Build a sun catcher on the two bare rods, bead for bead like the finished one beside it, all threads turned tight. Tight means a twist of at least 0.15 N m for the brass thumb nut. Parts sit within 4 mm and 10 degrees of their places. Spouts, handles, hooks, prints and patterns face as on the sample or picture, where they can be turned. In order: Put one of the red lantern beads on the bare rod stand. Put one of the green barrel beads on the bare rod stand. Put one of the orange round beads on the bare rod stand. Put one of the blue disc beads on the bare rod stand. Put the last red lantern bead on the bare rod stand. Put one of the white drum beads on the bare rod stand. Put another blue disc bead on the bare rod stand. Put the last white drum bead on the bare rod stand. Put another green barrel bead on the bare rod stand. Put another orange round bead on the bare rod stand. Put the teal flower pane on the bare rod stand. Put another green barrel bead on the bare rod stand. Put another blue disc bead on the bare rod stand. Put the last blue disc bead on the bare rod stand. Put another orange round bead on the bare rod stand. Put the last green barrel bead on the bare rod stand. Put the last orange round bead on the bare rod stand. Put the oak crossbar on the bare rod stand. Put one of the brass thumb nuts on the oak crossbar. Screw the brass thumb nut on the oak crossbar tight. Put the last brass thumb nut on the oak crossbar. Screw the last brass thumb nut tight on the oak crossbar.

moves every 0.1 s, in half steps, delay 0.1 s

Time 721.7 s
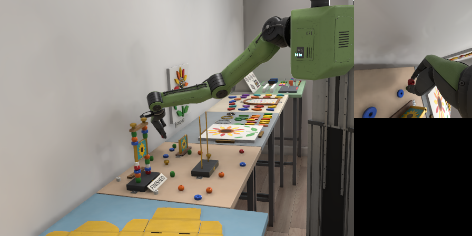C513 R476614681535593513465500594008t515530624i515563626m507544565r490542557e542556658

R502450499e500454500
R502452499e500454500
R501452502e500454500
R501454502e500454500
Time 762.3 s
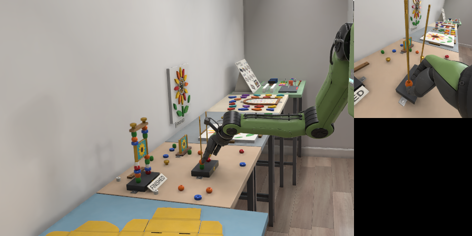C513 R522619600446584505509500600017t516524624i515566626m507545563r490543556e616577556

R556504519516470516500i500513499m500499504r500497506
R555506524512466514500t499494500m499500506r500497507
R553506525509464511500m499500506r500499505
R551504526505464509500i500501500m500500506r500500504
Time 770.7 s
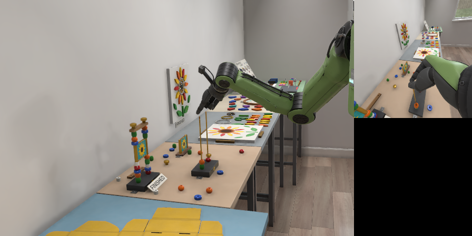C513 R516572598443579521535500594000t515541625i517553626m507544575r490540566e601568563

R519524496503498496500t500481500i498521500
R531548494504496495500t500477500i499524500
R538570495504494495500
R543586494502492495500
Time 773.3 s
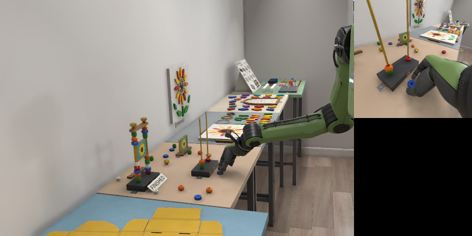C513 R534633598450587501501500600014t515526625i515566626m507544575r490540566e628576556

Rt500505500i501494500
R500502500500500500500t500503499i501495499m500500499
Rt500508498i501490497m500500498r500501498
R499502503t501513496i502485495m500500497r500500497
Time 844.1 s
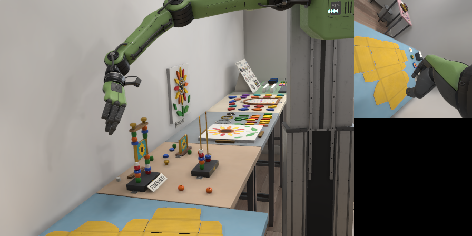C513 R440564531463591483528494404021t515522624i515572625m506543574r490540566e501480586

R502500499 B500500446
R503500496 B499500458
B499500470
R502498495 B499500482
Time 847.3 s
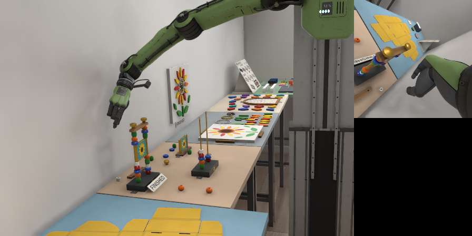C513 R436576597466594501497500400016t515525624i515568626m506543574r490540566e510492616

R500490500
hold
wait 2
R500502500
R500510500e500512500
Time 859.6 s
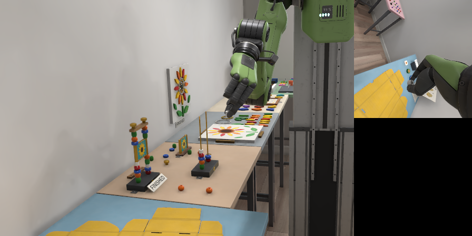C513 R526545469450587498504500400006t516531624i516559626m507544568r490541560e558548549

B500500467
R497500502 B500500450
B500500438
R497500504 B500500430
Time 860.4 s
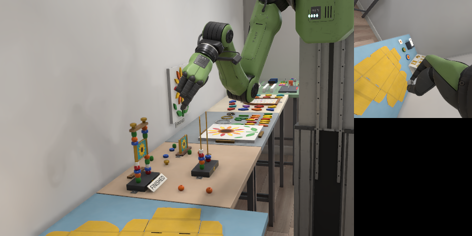C513 R496546506452587513474500403006t516531624i516559626m507544568r490541560e551548574

B500500466
R501498497 B500500483
B495500494
R502500495 B485500496
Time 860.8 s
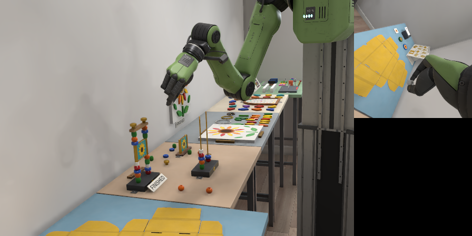C513 R490546518453587517466500406006t515531624i516558625m507544568r490541560e551548579

B471500491
B458501484
R507492512 B448501479
R506494510 B440501477
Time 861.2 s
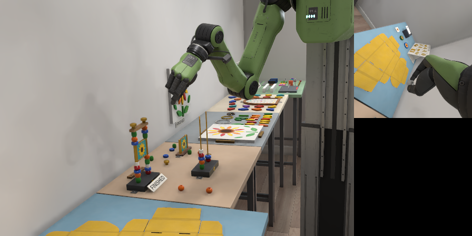C513 R498546534454587519462500407006t515531624i516558625m507544568r490541560e561548594

B435501476
B433502474
B434502474
B437502477
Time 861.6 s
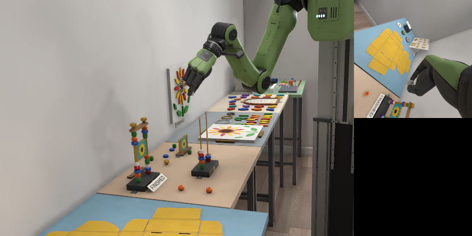C513 R513546564455587522456500410006t515531624i516558625m507544568r490541560e579548619

B443501480
B452501483
Rt501504499i500496499 B463501487
B475500491
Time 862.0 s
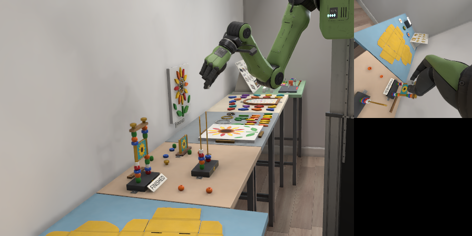C513 R525545585456587524451500413006t515531624i516558625m507544568r490541560e595548637

B489500497
hold
R494504494
hold
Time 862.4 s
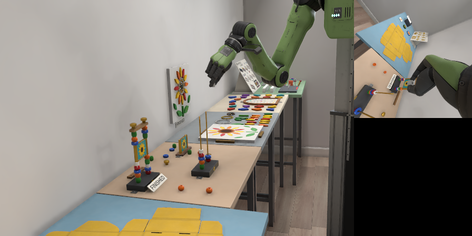C513 R528545589456587525451500413006t515531624i516559625m507544568r490541560e597548639

hold
hold
hold
hold
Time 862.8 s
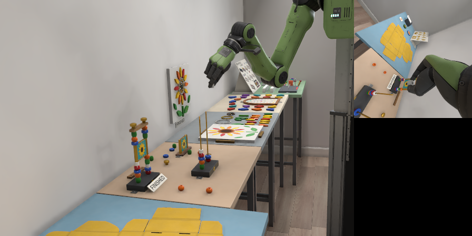C513 R528545589457587525451500413006t515531624i516559625m507544568r490541560e597548639

hold
B500500497
Rt502505499 B500500485
B500500468
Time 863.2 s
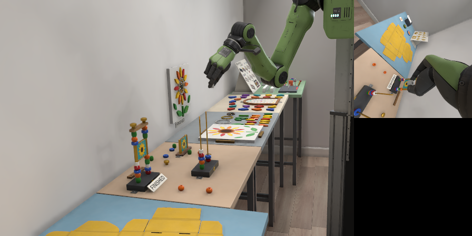C513 R527546589457587525450500413006t515531624i516559625m507544568r490541560e597548640

R499500503 B500500450
B500500438
R500500504 B500500431
B500500430
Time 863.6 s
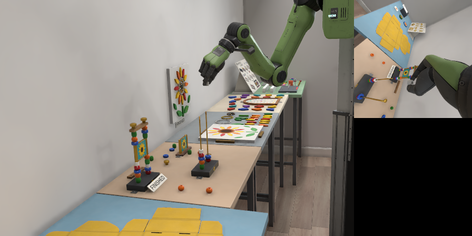C513 R523546615462587532436500423006t516531624i516559625m507544568r490541560e600548653

B500500434
B500500444
B500500458
R499500498 B500500476
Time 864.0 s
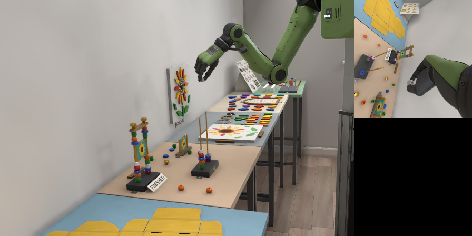C513 R523546639467587538425500434006t516531624i516559625m507544568r490541560e605548665

R498500497
hold
hold
hold
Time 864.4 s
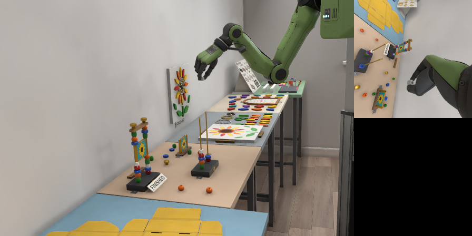C513 R523546643468587538423500436006t516531624i516559625m507544568r490541560e605548666

R500500500t500504499
hold
hold
R500502500
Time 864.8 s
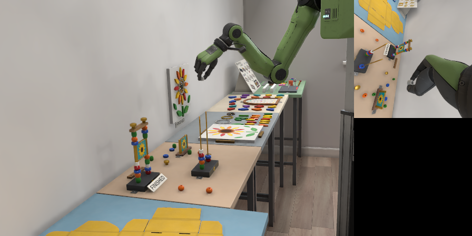C513 R523546643468587538423500436006t516531624i516559625m507544568r490541560e605548666

R500510500e500512500
R500524500e500526500
R500540500e500540500
R500550500e503546501
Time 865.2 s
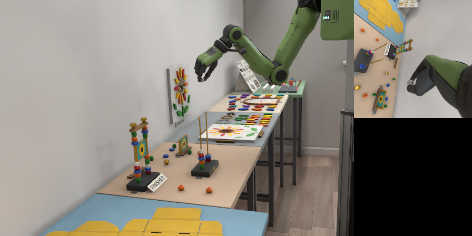C513 R522550643468587538423500436006t516531624i516559625m507544568r490541560e606552666

R500556500e505550502
R502554499e505548502
R502548499e503546501
R502544499e500544500
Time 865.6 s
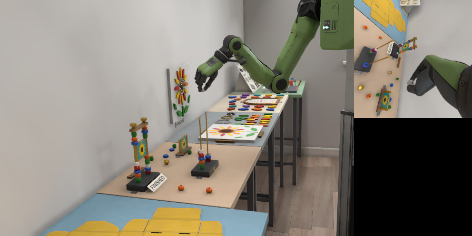C513 R523560643468587538423500436006t516531624i516559625m507544568r490541560e607562666

R500542500e497544499
R499544498e499544498
R499544498e500544500
R500544500e500544500
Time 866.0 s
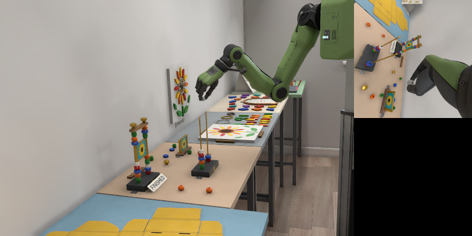C513 R522571643468587538423500436006t516531624i516559625m507544568r490541560e606571666

R500542500e500544500
R500542500t499504499e500544500
R500536500e496542497
R502526499e494536497
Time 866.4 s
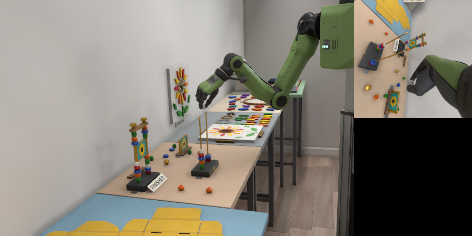C513 R522578643468587538423500436006t515531624i516559625m507544568r490541560e606580666

hold
hold
R500500500
hold
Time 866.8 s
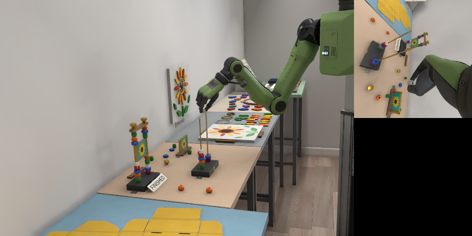C513 R523580643468587538423500436006t514531624i516559625m507544568r490541560e605582666

hold
R500490484500494500500
R501476465500488500500
R503458443500482500500
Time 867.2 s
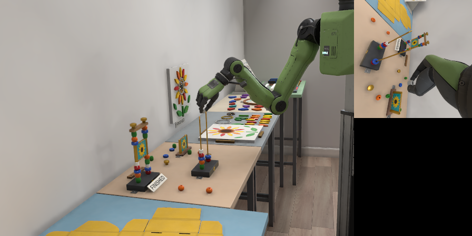C513 R523578640466587537426500433006t514531624i516559625m507544568r490541560e604582663

R504450429500478500500
R502446423500474500500
R503452425500474500500
R503476436500478500500
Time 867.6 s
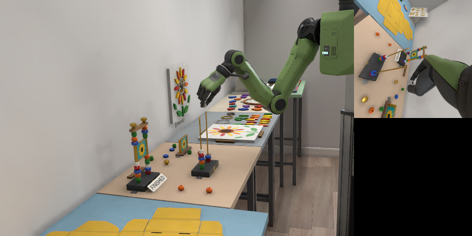C513 R523568625461587531439500421006t514531624i516559625m507544568r490541560e600578649

R503504452500484500500t502505499
R501522474500490500500
R501524490
R502516499
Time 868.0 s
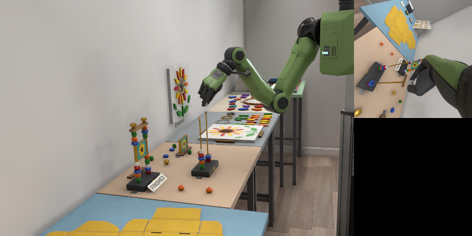C513 R523570618458586528445500416006t516531624i516559625m507544568r490541560e602578644

hold
hold
hold
R502504499499500503500
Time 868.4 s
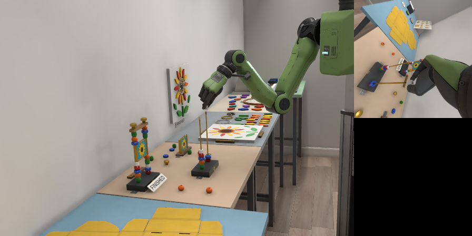C513 R523571618458586528445500417006t516531624i516559625m507544568r490541560e602578645

R503510498
R503516498499500503500
R502518499
R500520500496504497500
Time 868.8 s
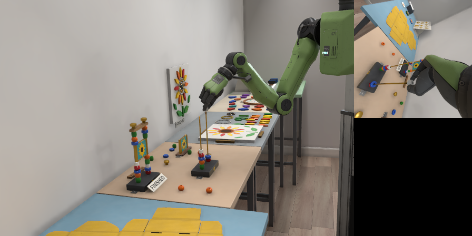C513 R524574618457586527445499416005t516531624i516559625m507544568r490541560e605580645

R498516501493510492500
R497510502490516487500t500504499
R497504502488520484500
R497502502485524481500
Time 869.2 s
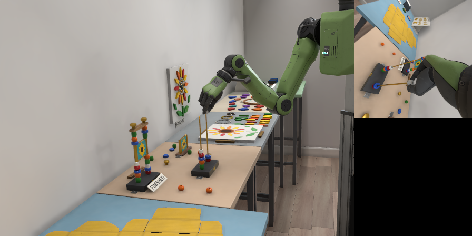C513 R524576618466591525437498422005t515531624i516559625m507544568r490541560e603579646

R495502503483528482500
R495502503481530483500
R495502503480532486500
R497504504480532486500
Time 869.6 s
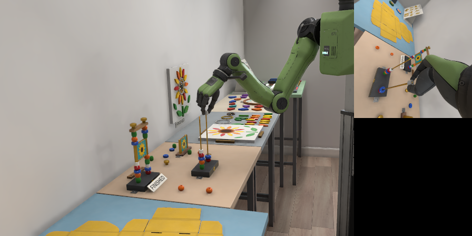C513 R523577619483597519422498438005t515531624i516559625m507544568r490541560e600577647

R497502504481532487500
R497502504481532487500
R498502505481532490500
R498504505482532492500
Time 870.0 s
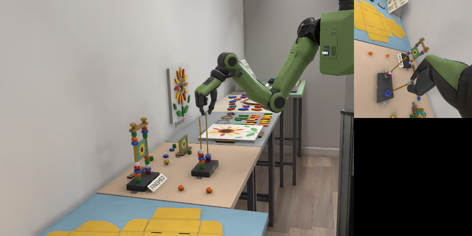C513 R523578619494600508410498457005t515531624i516559625m507544568r490541560e598576648

R500504504480532493500
R500504504480532493500
R501504506478532494500
R501504506477532497500
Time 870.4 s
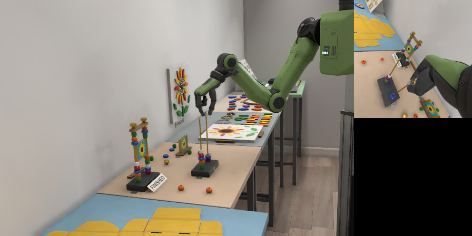C513 R523579619500600494402498479005t515531624i516559626m507544568r490541560e599577650

R501504506477532497500
R501504506478532498500
R501504506477530499500
R503506505476530502500
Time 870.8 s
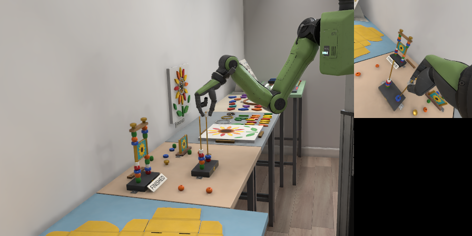C513 R523579620498598478400498502005t515531624i516559625m507544568r490541560e601579653

R503508505476528502500
R502514503480522502500
R502528503485516502500
R501562502
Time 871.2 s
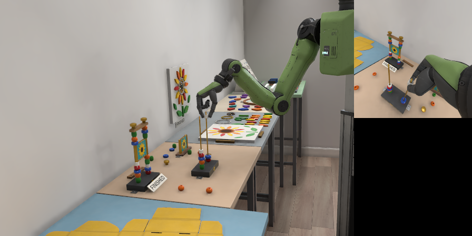C513 R523582620492593465402498519005t515531624i516559625m507544568r490541560e606582656

R501596502
R502614499
R502616499498498501500
R500608500t500505499i501494499
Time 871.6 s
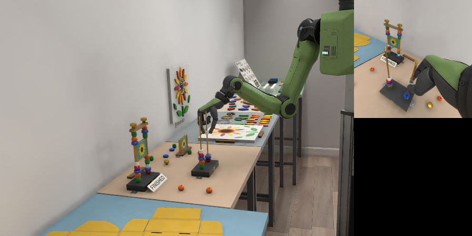C513 R523603620492593464402499519005t515531624i516559625m507544568r490541560e615587659

R500594500t500506499i501493498m500500499r500500499
R500572500500498500500i501492498m500500498r500501498
R500550500t500507498i501491497m500500497
R500526500t500508498m500500497r500501498
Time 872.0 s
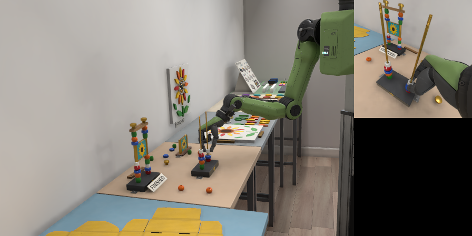C513 R523619620492593464402499519005t515532624i516558626m507544566r490542559e619588660

Rt500505498i501494498
Rt500503499i500496499m500500501
Ri501496499r500499501
Rm500500502r500499502
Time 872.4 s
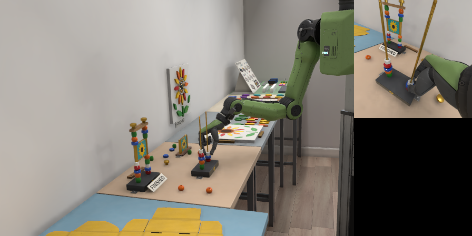C513 R523620620492593463402499519005t515531624i516559626m507544566r490542558e620588660

Rt500502499i500497499r500500501
R500498500t500501500i500499500m500500499r500501499
R501492506500502500500t500499500i500501500
R504478523502506499500t500497500i500502500
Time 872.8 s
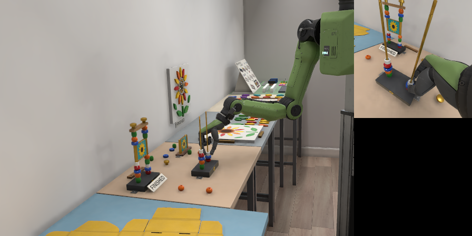C513 R523619621492593464402499519006t515531624i516560626m507544565r490543558e620588660

R496468546502512499500t500496500i499504500
R478468575502522499500t500493500i499510499m500500502r500499502
R461474593502528499500t500496500m500498504r500499505
R450480602502532499500i500506500m500498504r500498506
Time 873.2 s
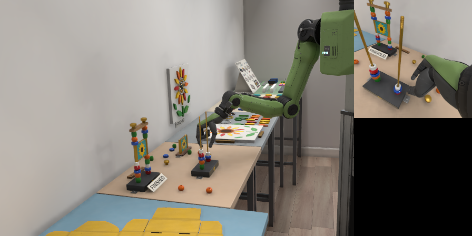C513 R520614634488593466405499532016t514525624i515568625m507544567r490542560e616587669

R448482603502532499500i500502500m500498504r500499505
R448484603502532499500m500500502r500499503
R446484604503532501500m500500502r500500502
R447486606501534502500m500500502
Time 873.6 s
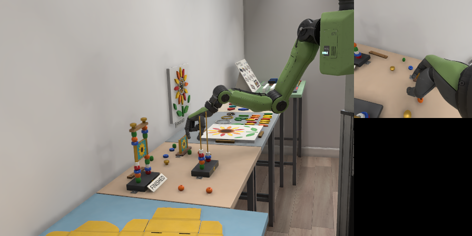C513 R507610657480594472417499555016t514525624i515570625m507542571r490540565e608582680

R447488606500534500500m500500502r500500501
R447492606500534500500
R449502605498532501500m499501501
R453516604498530501500
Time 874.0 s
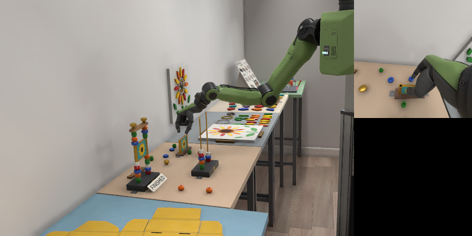C513 R496610678473593476432499573016t514525624i515570625m506542573r490540566e599575687

R464532599498526501500m500501501
R483550581498518501500m500501501
R497558557499510503500m500501501
R506554531499502503500
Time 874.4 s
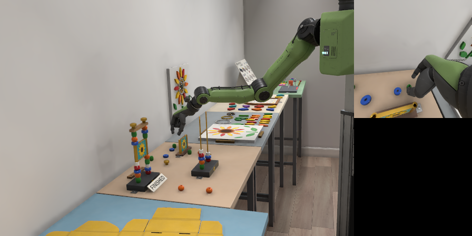C513 R492619692471593478440500580017t514525624i515570625m506543574r490540566e595571690

R505536513501498502500
R504518503
hold
hold
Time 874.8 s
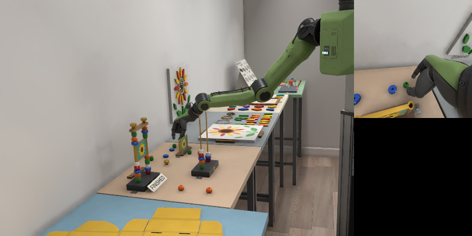C513 R492624693470593477439500580017t514525624i515570625m506543574r490540566e596572690

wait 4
R499498498500500500500
hold
hold
hold
R494504497500498500500
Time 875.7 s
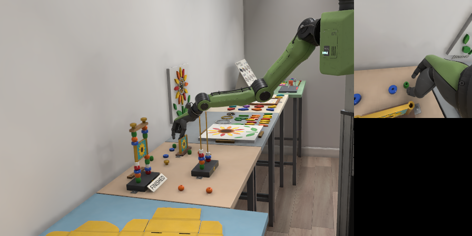C513 R492624693470593477439500580017t514525624i515570625m506543574r490540566e596571690

R485510494500496500500
R483516494500494500500
R487520493500494500500
R491522496500496500500
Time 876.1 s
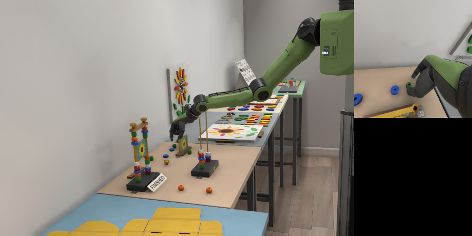C513 R489627692471593476436500577017t514525624i515570625m506543574r490540566e593570687

R495524498500496500500
R497524499500496500500
R500524500500496500500
R500514500
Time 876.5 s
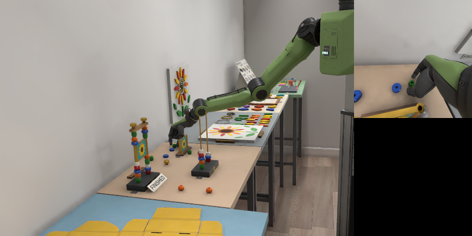C513 R489632692472593476435500576017t514525624i515570625m506543574r490540566e591569685

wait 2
Rt501502500i500497500
Rt501503500i500496500
Ri500496500
Rt500502501i500496500
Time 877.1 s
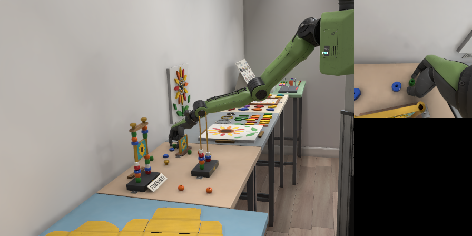C513 R489632692472593475434500575013t515527624i515567625m506543574r490540566e591569685

Rt500502501i500496500
Rt500503500i500496500
Rt500505500i500496500
Rt500505500i500496500
